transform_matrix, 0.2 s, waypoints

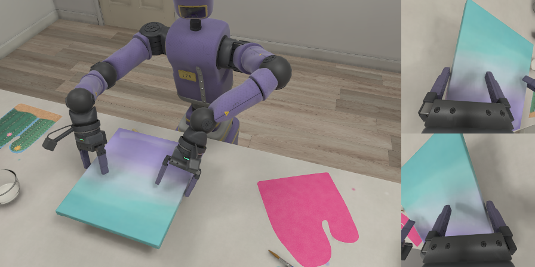R 570 -86 97, 38 25 -89, -17 -93 -34, 68. L 549 134 101, 62 -20 -76, 14 -92 36, 68. Camera 947 383 752, -64 -28 -71, -38 92 -2
right matrix: 0.910 -0.166 0.379 0.570 -0.275 -0.927 0.255 -0.086 0.309 -0.336 -0.890 0.097; gripper: 0.068
left matrix: 0.770 0.144 0.622 0.549 0.330 -0.924 -0.195 0.134 0.546 0.356 -0.759 0.101; gripper: 0.068

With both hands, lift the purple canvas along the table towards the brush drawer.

right matrix: 0.910 -0.161 0.382 0.567 -0.273 -0.926 0.260 -0.047 0.312 -0.341 -0.887 0.099
left matrix: 0.772 0.134 0.621 0.546 0.325 -0.923 -0.205 0.171 0.546 0.360 -0.756 0.102
